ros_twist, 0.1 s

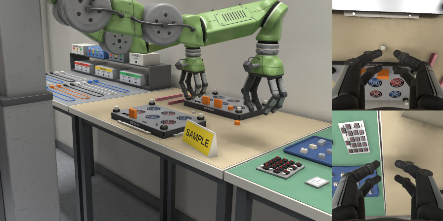R 452 -351 129, 0 0 -100, 0 100 0, 29, tips 18 -23 146, 18 23 147, -18 23 147, -18 -23 147. L 599 63 75, 4 1 -100, 0 100 1, 22, tips 18 19 147, 18 -19 146, -18 -19 146, -18 19 146. Base. Camera -400 -909 382, 64 72 -26, 75 -66 1

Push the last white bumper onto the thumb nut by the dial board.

right_twist: {linear: {x: 0.000, y: 0.000, z: 0.000}, angular: {x: 0.00, y: 0.00, z: 0.00}}
right_gripper: {position: 0.029}
right_thumb: {thumb_x: 0.000, thumb_y: 0.000, thumb_z: 0.000}
right_index: {index_x: 0.000, index_y: 0.000, index_z: 0.000}
right_middle: {middle_x: 0.000, middle_y: 0.000, middle_z: 0.000}
right_ring: {ring_x: 0.000, ring_y: 0.000, ring_z: 0.000}
left_twist: {linear: {x: 0.020, y: -0.024, z: -0.067}, angular: {x: 0.00, y: 0.00, z: 0.00}}
left_gripper: {position: 0.022}
left_thumb: {thumb_x: 0.000, thumb_y: 0.000, thumb_z: 0.000}
left_index: {index_x: 0.000, index_y: 0.000, index_z: 0.000}
left_middle: {middle_x: 0.000, middle_y: 0.000, middle_z: 0.000}
left_ring: {ring_x: 0.000, ring_y: 0.000, ring_z: 0.000}
cmd_vel: {linear: {x: 0.000, y: 0.000}, angular: {z: 0.00}}
